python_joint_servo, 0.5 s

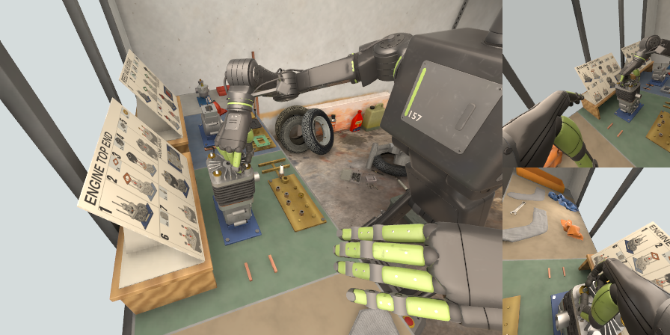R joints 62 38 -46 99 77 -81 1, 505 -119 240, -9 6 -99, 64 77 -1, 6, tips 18 31 107, 18 60 108, 6 45 63, -10 43 56, -22 42 51. L joints 81 87 -64 123 112 -47 15, 411 231 359, 4 -51 -86, -88 38 -27, 96, tips 8 30 114, 22 -117 119, 4 -118 124, -14 -119 117, -38 -123 85. Torso joints 459. Base. Camera 610 320 623, -20 -73 -65, -95 30 -4
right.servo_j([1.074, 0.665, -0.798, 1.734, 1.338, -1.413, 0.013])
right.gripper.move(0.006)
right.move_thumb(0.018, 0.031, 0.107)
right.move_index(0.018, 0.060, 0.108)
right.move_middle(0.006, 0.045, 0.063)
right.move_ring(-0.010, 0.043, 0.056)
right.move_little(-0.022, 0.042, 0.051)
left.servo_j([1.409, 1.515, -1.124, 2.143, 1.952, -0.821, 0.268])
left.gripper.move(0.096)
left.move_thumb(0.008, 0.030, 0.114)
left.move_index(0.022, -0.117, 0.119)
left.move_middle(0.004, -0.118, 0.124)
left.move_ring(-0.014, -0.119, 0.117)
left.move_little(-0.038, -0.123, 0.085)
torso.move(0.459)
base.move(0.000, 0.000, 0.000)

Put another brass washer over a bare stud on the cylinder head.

right.servo_j([1.075, 0.663, -0.798, 1.729, 1.343, -1.415, 0.003])
right.gripper.move(0.010)
right.move_thumb(0.018, 0.028, 0.108)
right.move_index(0.019, 0.064, 0.109)
right.move_middle(0.006, 0.044, 0.063)
right.move_ring(-0.010, 0.042, 0.056)
right.move_little(-0.021, 0.041, 0.051)
left.move_ring(-0.014, -0.120, 0.117)
left.move_little(-0.037, -0.124, 0.085)
